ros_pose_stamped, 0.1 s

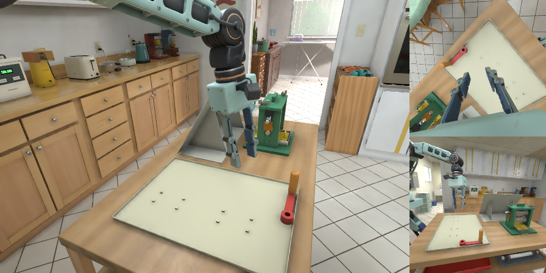R 595 -292 196, 6 -18 -98, -93 34 -12, 46. Base. Camera 131 -478 487, 76 48 -44, 52 -85 -3
pose: {position: {x: 0.5951, y: -0.2922, z: 0.1956}, orientation: {x: 0.568, y: -0.818, z: 0.090, w: 0.026}}
gripper: {position: 0.0459}
base: {forward: 0.0000, left: 0.0000, turn_left: 0.000}

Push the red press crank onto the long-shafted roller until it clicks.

pose: {position: {x: 0.5952, y: -0.2917, z: 0.1956}, orientation: {x: 0.568, y: -0.818, z: 0.090, w: 0.025}}
base: {forward: 0.0057, left: -0.0216, turn_left: 0.040}
